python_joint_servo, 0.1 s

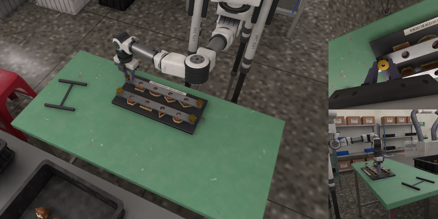R joints 12 97 96 108 -96 -83 81, 430 -436 65, -1 1 -100, 36 93 1, 28. Torso joints 613. Base. Camera 1264 -103 1023, -57 -11 -81, -19 98 0
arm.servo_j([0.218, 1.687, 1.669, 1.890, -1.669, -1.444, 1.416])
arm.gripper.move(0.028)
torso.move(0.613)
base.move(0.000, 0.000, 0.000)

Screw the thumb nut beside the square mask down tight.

arm.servo_j([0.219, 1.667, 1.654, 1.885, -1.658, -1.470, 1.932])
arm.gripper.move(0.000)
